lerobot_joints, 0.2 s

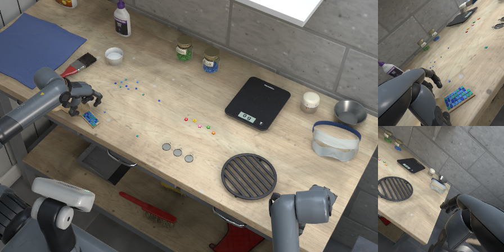R joints 12 82 16 119 77 -86 30, 520 -401 1104, 0 0 -100, 100 0 0, 96, tips 17 -13 122, 29 106 123, 6 107 125, -18 107 121. L joints 20 73 -13 95 76 -60 -1, 608 447 910, 0 0 -100, -96 27 0, 36, tips 17 -11 112, 27 -82 114, 6 -44 75, -13 -40 67. Torso joints 598. Camera -283 -498 2331, 55 33 -77, 53 -85 2
{"right_j1.pos": 11.8, "right_j2.pos": 81.9, "right_j3.pos": 16.5, "right_j4.pos": 119.1, "right_j5.pos": 77.4, "right_j6.pos": -86.2, "right_j7.pos": 29.7, "right_grip.pos": 100, "right_thumb_x.pos": 16.8, "right_thumb_y.pos": -12.7, "right_thumb_z.pos": 121.9, "right_index_x.pos": 29.1, "right_index_y.pos": 106.0, "right_index_z.pos": 123.5, "right_middle_x.pos": 5.6, "right_middle_y.pos": 107.0, "right_middle_z.pos": 124.6, "right_ring_x.pos": -18.0, "right_ring_y.pos": 106.8, "right_ring_z.pos": 121.1, "left_j1.pos": 19.6, "left_j2.pos": 73.0, "left_j3.pos": -13.4, "left_j4.pos": 95.4, "left_j5.pos": 76.0, "left_j6.pos": -60.2, "left_j7.pos": -0.6, "left_grip.pos": 37, "left_thumb_x.pos": 17.3, "left_thumb_y.pos": -10.9, "left_thumb_z.pos": 112.4, "left_index_x.pos": 27.1, "left_index_y.pos": -81.9, "left_index_z.pos": 114.0, "left_middle_x.pos": 5.6, "left_middle_y.pos": -44.2, "left_middle_z.pos": 75.0, "left_ring_x.pos": -13.1, "left_ring_y.pos": -40.1, "left_ring_z.pos": 67.2, "t1.pos": 597.9}

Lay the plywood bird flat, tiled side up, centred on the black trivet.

{"right_j1.pos": 11.8, "right_j2.pos": 81.9, "right_j3.pos": 16.5, "right_j4.pos": 119.1, "right_j5.pos": 77.4, "right_j6.pos": -86.2, "right_j7.pos": 29.7, "right_grip.pos": 100, "right_thumb_x.pos": 16.8, "right_thumb_y.pos": -12.7, "right_thumb_z.pos": 121.9, "right_index_x.pos": 29.1, "right_index_y.pos": 105.9, "right_index_z.pos": 123.5, "right_middle_x.pos": 5.6, "right_middle_y.pos": 107.0, "right_middle_z.pos": 124.6, "right_ring_x.pos": -18.0, "right_ring_y.pos": 106.8, "right_ring_z.pos": 121.1, "left_j1.pos": 19.4, "left_j2.pos": 72.9, "left_j3.pos": -13.6, "left_j4.pos": 95.2, "left_j5.pos": 75.5, "left_j6.pos": -59.8, "left_j7.pos": -0.7, "left_grip.pos": 37, "left_thumb_x.pos": 17.3, "left_thumb_y.pos": -10.5, "left_thumb_z.pos": 112.1, "left_index_x.pos": 27.1, "left_index_y.pos": -82.2, "left_index_z.pos": 113.7, "left_middle_x.pos": 5.6, "left_middle_y.pos": -44.3, "left_middle_z.pos": 75.0, "left_ring_x.pos": -13.1, "left_ring_y.pos": -40.3, "left_ring_z.pos": 67.5, "t1.pos": 597.9}
